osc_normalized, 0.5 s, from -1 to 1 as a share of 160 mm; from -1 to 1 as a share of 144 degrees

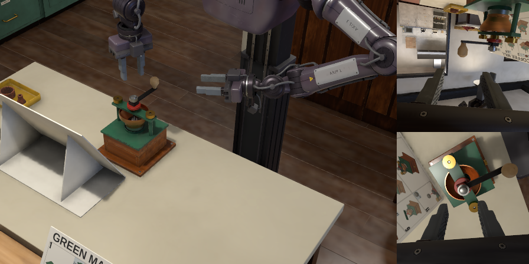R 468 -76 288, 0 0 -100, -96 29 0, 42. L 302 46 224, 47 -87 -13, 88 48 0, 53. Base. Camera 1402 937 1200, -60 -49 -63, -65 76 3

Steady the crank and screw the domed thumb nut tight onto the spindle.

[0.000, -0.002, 0.001, 0.000, 0.000, 0.000, 0.24, -0.054, 0.095, 0.014, 0.000, 0.000, 0.000, 0.04, 0.000, 0.000, 0.000]
